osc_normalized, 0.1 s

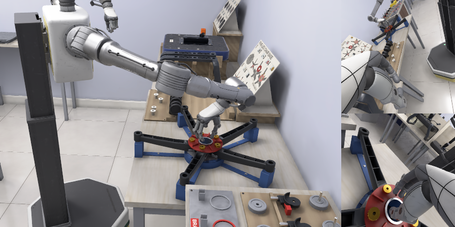R 510 -474 896, 0 0 -100, -100 9 0, 30, tips 15 27 134, 26 73 135, 7 74 135, -11 43 71. L 365 579 1093, 0 0 -100, -17 99 0, 4, tips 17 -36 122, 19 -66 124, 7 -47 80, -11 -43 71. Base. Camera -117 -1516 1620, 36 81 -46, 92 -38 4

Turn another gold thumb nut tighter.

[0.026, -0.026, -0.002, -0.002, -0.011, 0.287, 0.42, 0.000, 0.000, 0.000, 0.000, 0.000, 0.000, 0.000, 0.000, 0.000, 0.000, 0.000, 0.000, 0.000, 0.002, -0.001, 0.000, 0.000, 0.000, 0.93, 0.000, 0.000, 0.000, 0.000, 0.000, 0.000, 0.000, 0.000, 0.000, 0.000, 0.000, 0.000, 0.000, 0.000, 0.000]
